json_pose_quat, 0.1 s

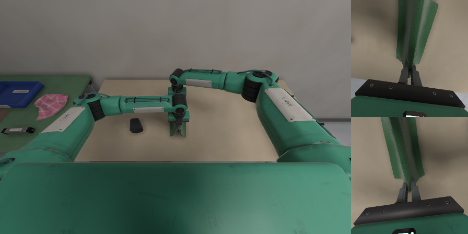R 647 -10 921, -1 0 -100, -1 100 0, 11. L 466 -17 923, 0 -1 -100, 0 -100 1, 9. Base. Head 0 57. Camera 127 0 1549, 54 0 -84, 0 -100 0
{"right": {"position": [0.647, -0.010, 0.921], "rotation": [0.003, 0.006, -1.000, -0.001], "gripper": 0.011}, "left": {"position": [0.466, -0.017, 0.923], "rotation": [0.003, 1.000, 0.002, -0.001], "gripper": 0.009}, "base": [0.000, 0.000, 0.000], "head": [0.001, 1.000]}

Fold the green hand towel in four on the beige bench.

{"right": {"position": [0.647, -0.011, 0.948], "rotation": [0.004, -0.003, -1.000, -0.001], "gripper": 0.005}, "left": {"position": [0.466, -0.014, 0.949], "rotation": [-0.002, 1.000, -0.011, -0.005], "gripper": 0.004}, "head": [0.003, 0.999]}
